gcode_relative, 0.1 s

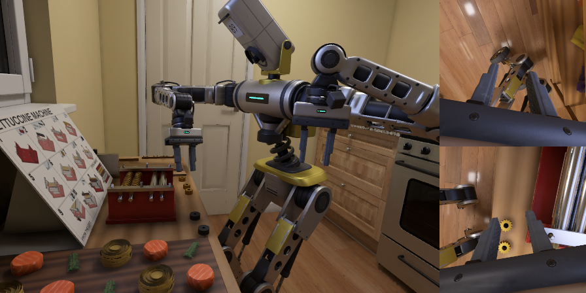R 367 -7 94, 7 36 -93, 100 -1 7, 36. L 220 340 197, 0 0 -100, 64 -77 0, 40. Base. Camera 709 703 341, -53 -82 -22, -84 54 5

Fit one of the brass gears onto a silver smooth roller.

T1 G91 G1 X-6.0 Y-8.4 Z-11.2 A1.8 B0.5 C-4.3 S35.8
